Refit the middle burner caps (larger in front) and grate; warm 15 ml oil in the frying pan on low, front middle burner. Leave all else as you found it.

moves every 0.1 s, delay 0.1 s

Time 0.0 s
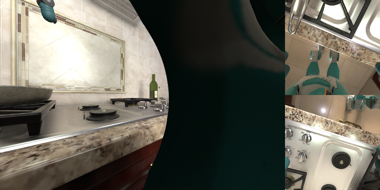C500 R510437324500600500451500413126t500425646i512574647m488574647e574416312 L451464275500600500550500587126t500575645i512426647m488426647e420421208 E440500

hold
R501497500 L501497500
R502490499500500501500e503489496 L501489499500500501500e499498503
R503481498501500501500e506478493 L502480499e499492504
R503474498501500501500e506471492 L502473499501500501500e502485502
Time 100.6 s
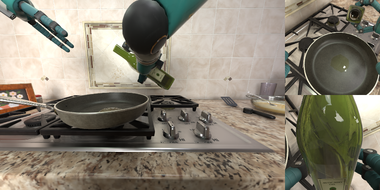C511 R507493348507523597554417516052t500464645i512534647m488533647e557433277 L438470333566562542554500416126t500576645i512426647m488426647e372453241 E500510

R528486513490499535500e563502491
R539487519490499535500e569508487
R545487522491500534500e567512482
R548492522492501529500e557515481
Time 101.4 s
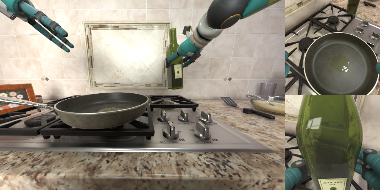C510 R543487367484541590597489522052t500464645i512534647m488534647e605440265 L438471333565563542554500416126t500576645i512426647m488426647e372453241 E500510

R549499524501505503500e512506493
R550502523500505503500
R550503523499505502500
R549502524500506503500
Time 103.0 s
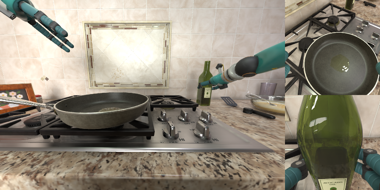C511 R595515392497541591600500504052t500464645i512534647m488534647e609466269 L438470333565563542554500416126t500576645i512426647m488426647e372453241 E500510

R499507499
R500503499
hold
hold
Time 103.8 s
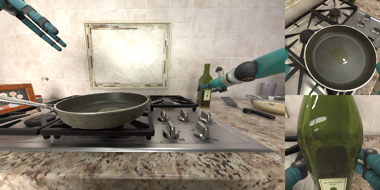C510 R595518393497541591600500504054t500464645i512535647m488535647e610470270 L432470325555572541560499420126t500576645i512426647m488426647e370450236 E500510

R500501500t500497500i500503500m500503500 L470500464487489516500
R500500499t500496500i500503500m500503500 L473505468487490515500
R500497492t500490500i500510500m500510500 L483514479492494509500
R501492483t500492500 L493521491497498503500
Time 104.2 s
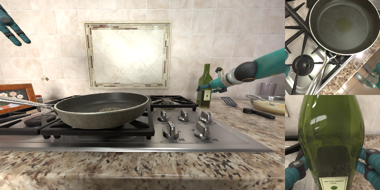C510 R595519392496541591600500504061t500460645i512538647m488538647e610470270 L421472313535587535570500429126t500576645i512426647m488426647e369447230 E500510

R501487474i500506500 L498522497
R502484468500500501500m500502500e523484475 L499517499
R502484465 L500510500
R502486465499501501500
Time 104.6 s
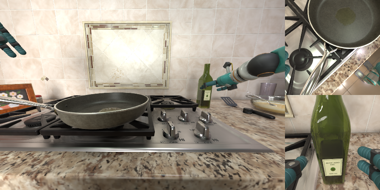C510 R595512378497540591600500504075t500453645i512546647m488546647e621464258 L420481311534588534571500429126t500576645i512426647m488426647e367449226 E500510

R504491465491507502500
R505490465483513504500
R505493464478517505500
R506498463475519506500
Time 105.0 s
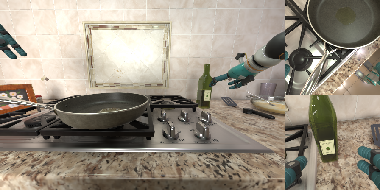C510 R598509362509559581599504486075t500453645i512546647m488546647e624453250 L420481312534588534571500429126t500576645i512426647m488426647e367449227 E500510

R505499463474519507500e492477500
R503498463474519507500
R498498464474520508500
R490498463476521510500
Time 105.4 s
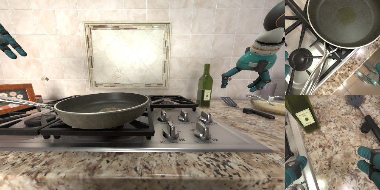C510 R600509347520582553592504460075t500453645i512546647m488546647e622447250 L420481312534588534571500429126t500576645i512426647m488426647e367449227 E500510

R480498462479523513500
R472498462481525516500
R466499462481526517500
R465500464483527517500
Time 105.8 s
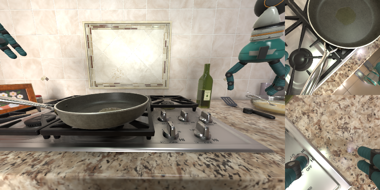C510 R591509329513597519572504430075t500453645i512546647m488546647e619444253 L420481312534588534571500429126t500576645i512426647m488426647e367449227 E500510

R467499474488530513500e494495504
R471499485493535509500e492494506
R473499494497538505500e490494508
R476500498499540502500e489494509
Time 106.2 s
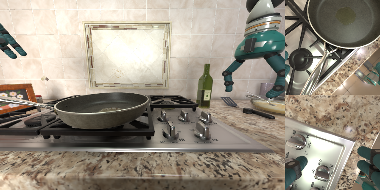C510 R577509319501600501530501405075t500453645i512546647m488546647e616442255 L420481312534588534571500429126t500576645i512426647m488426647e367449227 E500510

R477500500500541501500e488494509
R478500501500541501500e487493509
R477499501500541500500
R477501501500541500500
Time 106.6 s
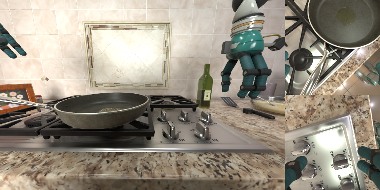C510 R565509319500600500462500408075t500453645i512546647m488546647e610438260 L420481312534588534571500429126t500576645i512426647m488426647e367449227 E500510

R477499501501541500500
R478499500501541501500
R477500500500541501500
R478500500500541501500
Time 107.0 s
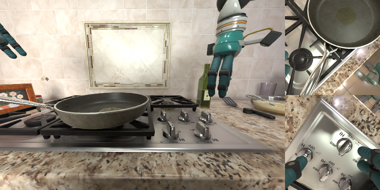C510 R555509319500600500415500447075t500453645i512546647m488546647e603436263 L420481312534588534571500429126t500576645i512426647m488426647e367449227 E500510

R479501500500541500500e483490506
R481504501500538500500e483490505
R486514501501525500500
R492523500501512501500
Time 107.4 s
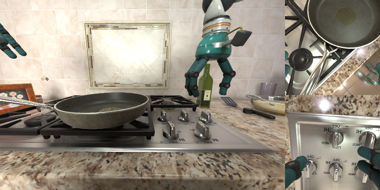C510 R548510319500600500400500494075t500453645i512546647m488546647e598433265 L420481312534588534571500429126t500576645i512426647m488426647e368449227 E500510

R498525500
R500519500
R500511500
hold
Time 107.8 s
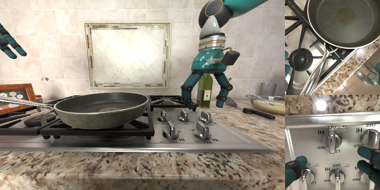C510 R547520319500600500400500500075t500453645i512545647m488546647e596436268 L420481312534588534571500429126t500576645i512426647m488426647e367449227 E500510

hold
hold
R500508500t500509500i500492500m500492500
R500517500t500512500i500488500m500488500
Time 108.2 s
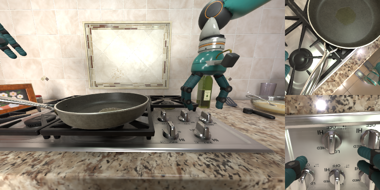C510 R547520319500600500400500500075t500453645i512545647m488546647e596436268 L420481312534588534571500429126t500576645i512426647m488426647e367449227 E500510

R500526500t500512500i500488500m500488500
R500529500t500512500i500488500m500488500
R500526500t500512500i500488500m500488500
R500520500t500503499i500497499m500497499
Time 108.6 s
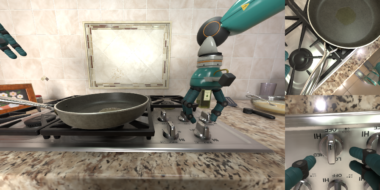C510 R547531319500600500400500500046t500468646i512531647m488531647e596441271 L420481312534588534571500429126t500576645i512426647m488426647e367449227 E500510

R500515500t500511497i500491498m500491498
R500511500t500502500i500498500m500498500
Rt500510498i500492499m500492499
R500501500t500499502i500499501m500499501
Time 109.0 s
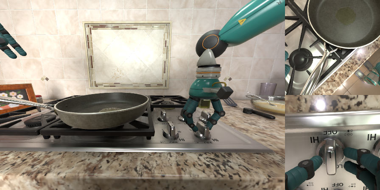C510 R547537319500600500400500500031t500476644i512524646m488524646e595444273 L420481312534588534571500429126t500576645i512426647m488426647e367449227 E500510

Rt500505499i500495499m500495499
Rt500497502i500501501m500501501
Rt500502501i500497501m500497501
Rt500503501i500497501m500497501
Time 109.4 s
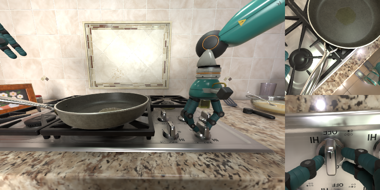C510 R547537319500600500400500500026t500478645i512521646m488521646e595444273 L420481312534588534571500429126t500576645i512426647m488426647e367449227 E500510

Rt500505500i500495500m500495500
Rt500506500i500494500m500494500
Rt500505500i500494500m500494500
Rt500500499i500494500m500494500
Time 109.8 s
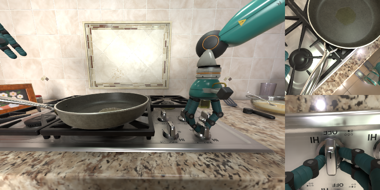C510 R547537319500600500400500500016t500483646i512516647m488516647e595444273 L420481312534588534571500429126t500576645i512426647m488426647e367449227 E500510

R499500500i500494500m500494500
Rt500502499i500499499m500499499
Rt500512496i500494497m500494497
Rt500521492i500488495m500489495
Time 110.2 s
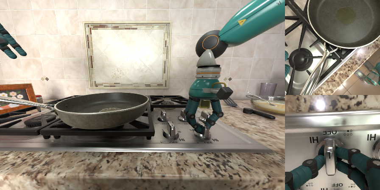C510 R547537319500600500400500500013t500483645i512513647m488512647e595444273 L420481312534588534571500429126t500576645i512426647m488426647e367449227 E500510

Rt500526488i500483492m500483492
Rt500524488
Ri500482492
hold
